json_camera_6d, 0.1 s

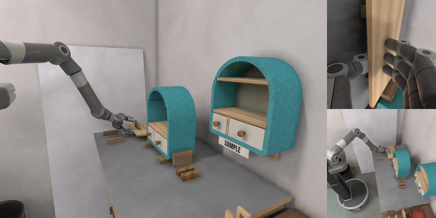R -198 138 1287, 77 44 47, 48 -88 3, 13, tips 0 -22 173, 30 14 177, 0 14 178, -30 14 178. Base. Camera 466, 1 -98 -22
{"arm": {"position": [-0.198, 0.138, 1.287], "rotation": [-0.429, -0.200, 0.881, 0.478, -0.878, 0.034], "gripper": 0.013, "thumb": [0.000, -0.022, 0.173], "index": [0.030, 0.014, 0.177], "middle": [0.000, 0.014, 0.178], "ring": [-0.030, 0.014, 0.178]}, "base": [0.000, 0.000, 0.000]}

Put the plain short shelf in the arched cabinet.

{"arm": {"position": [-0.198, 0.131, 1.285], "rotation": [-0.429, -0.202, 0.881, 0.389, -0.921, -0.022], "gripper": 0.000, "thumb": [0.000, -0.004, 0.166], "index": [0.030, -0.002, 0.172], "middle": [0.000, -0.003, 0.171], "ring": [-0.030, -0.002, 0.172]}, "base": [0.000, 0.000, 0.000]}
